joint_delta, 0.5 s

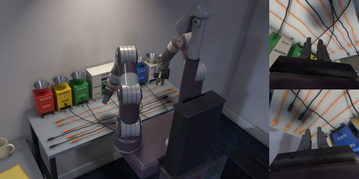R joints 10 7 21 115 -23 21 49, 426 -285 921, 25 -19 -95, 62 79 1, 21. L joints -22 8 24 110 -30 32 85, 421 105 922, 25 19 -95, -61 79 0, 20. Torso joints 630. Base. Camera -717 739 1907, 67 -48 -57, -55 -83 7

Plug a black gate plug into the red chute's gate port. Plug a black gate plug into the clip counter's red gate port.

R499457543505421547728500 L683427532573463473526500 B500500500
